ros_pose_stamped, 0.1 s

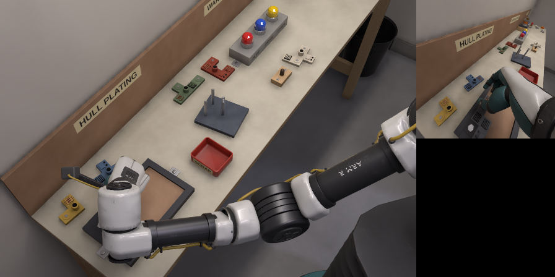R 581 -389 80, 37 -25 -90, -58 -81 -1, 15, tips 15 26 124, 15 68 126, 7 44 74, -10 41 66, -21 39 59. Base. Camera 501 123 945, -15 -55 -82, -96 27 0
pose: {position: {x: 0.5813, y: -0.3885, z: 0.0804}, orientation: {x: 0.926, y: -0.299, z: 0.219, w: 0.067}}
gripper: {position: 0.0153}
thumb: {thumb_x: 0.0154, thumb_y: 0.0257, thumb_z: 0.1243}
index: {index_x: 0.0152, index_y: 0.0682, index_z: 0.1256}
middle: {middle_x: 0.0066, middle_y: 0.0439, middle_z: 0.0741}
ring: {ring_x: -0.0095, ring_y: 0.0405, ring_z: 0.0658}
little: {little_x: -0.0212, little_y: 0.0388, little_z: 0.0593}
base: {forward: 0.0000, left: 0.0000, turn_left: 0.000}

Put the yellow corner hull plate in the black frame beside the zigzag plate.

pose: {position: {x: 0.5805, y: -0.3896, z: 0.0803}, orientation: {x: 0.926, y: -0.299, z: 0.219, w: 0.067}}
gripper: {position: 0.0156}
thumb: {thumb_x: 0.0155, thumb_y: 0.0256, thumb_z: 0.1243}
index: {index_x: 0.0151, index_y: 0.0677, index_z: 0.1256}
middle: {middle_x: 0.0066, middle_y: 0.0440, middle_z: 0.0743}
ring: {ring_x: -0.0095, ring_y: 0.0406, ring_z: 0.0660}
little: {little_x: -0.0210, little_y: 0.0388, little_z: 0.0593}
base: {forward: 0.0022, left: 0.0022, turn_left: -0.002}
